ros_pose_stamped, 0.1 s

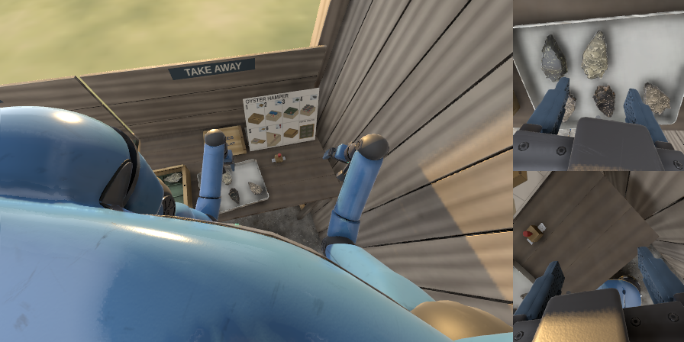R 552 -148 276, 36 10 -93, 2 -100 -9, 94. L 402 318 141, -1 0 -100, 41 -91 0, 70. Base. Camera 89 24 878, 43 17 -89, 38 -93 0
right_pose: {position: {x: 0.5516, y: -0.1484, z: 0.2755}, orientation: {x: -0.982, y: -0.001, z: -0.185, w: 0.048}}
right_gripper: {position: 0.0940}
left_pose: {position: {x: 0.4023, y: 0.3179, z: 0.1408}, orientation: {x: 0.978, y: 0.210, z: -0.003, w: 0.001}}
left_gripper: {position: 0.0701}
base: {forward: 0.0000, left: 0.0000, turn_left: 0.000}

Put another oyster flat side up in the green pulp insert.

left_pose: {position: {x: 0.4037, y: 0.3192, z: 0.1382}, orientation: {x: 0.977, y: 0.212, z: -0.002, w: 0.001}}
